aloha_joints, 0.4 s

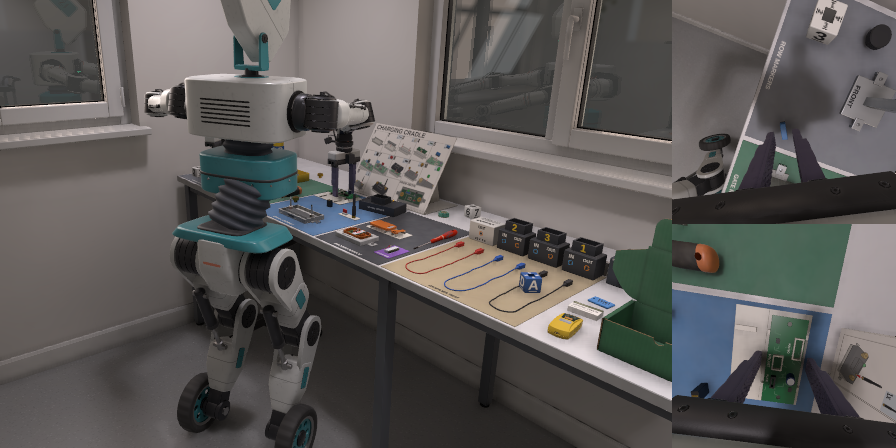R joints 84 1 -109 40 -79 73 -27, 595 -60 20, 0 0 -100, 91 -41 0, 72. L joints 75 62 -84 72 85 -81 106, 504 470 54, 0 0 -100, 100 9 0, 28. Torso joints 330. Base. Camera -1330 -955 614, 85 41 -32, 44 -90 2
[1.313, 1.078, -1.473, 1.263, 1.491, -1.410, 1.846, 0.22, 1.460, 0.009, -1.900, 0.696, -1.386, 1.274, -0.474, 0.56, 0.330, 0.000, 0.000, 0.000]

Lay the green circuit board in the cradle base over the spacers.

[1.313, 1.078, -1.473, 1.263, 1.491, -1.410, 1.846, 0.22, 1.460, 0.008, -1.900, 0.695, -1.385, 1.275, -0.475, 0.39, 0.330, 0.000, 0.000, 0.000]
